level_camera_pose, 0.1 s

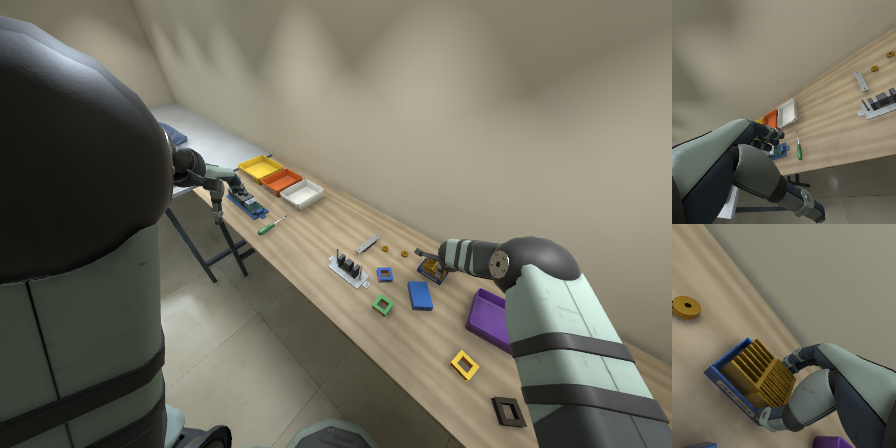R 362 646 449, -1 100 0, 68 1 73, 50, tips 12 7 104, 20 70 105, 5 70 105, -9 35 48. L -227 305 383, 0 100 0, -21 0 -98, 81, tips 13 10 103, 18 -89 104, 3 -89 105, -11 -90 102. Base. Camera 684, 0 69 73, 100 0 0
R591661362499600500568501573050t500500500i500500500m500500500r500500500 L443576346500600500479500402081t500500500i500500500m500500500r500500500 B500500500

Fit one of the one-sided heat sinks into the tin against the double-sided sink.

R591661362499600500568501573063t500493500i500507500m500507500r500499503
